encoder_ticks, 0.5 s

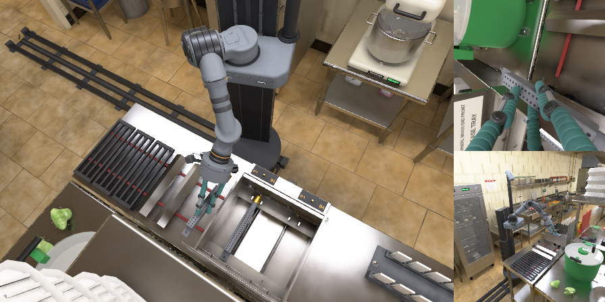R joints 56 -87 43 99 -86 35 -38, 675 13 1075, 64 -20 -75, -65 -65 -39, 31. Torso joints 893. Base. Camera 904 242 2072, -41 -18 -89, -26 96 -8
2688,1057,2538,3169,1066,2450,1610,31,893,0,0,2048

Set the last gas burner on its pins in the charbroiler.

2402,1247,2514,3051,1244,2566,1380,22,893,0,0,2048
